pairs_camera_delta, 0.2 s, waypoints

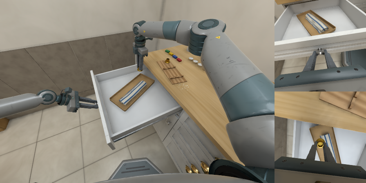R 19 -182 756, 0 65 76, 44 68 -59, 26. L -282 88 681, 64 24 73, 42 69 -59, 34. Base. Head -6 49. Camera 608, 0 -66 -75

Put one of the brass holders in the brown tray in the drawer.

R: position x=-30 y=+73 z=+69 rotation rx=+0.1 ry=-0.3 rz=-0.6 grip=-26 | L: position x=+1 y=+1 z=-1 rotation rx=-0.5 ry=-0.3 rz=+0.3 grip=-10 | base forward=+0 left=+0 turn_left=+0.1
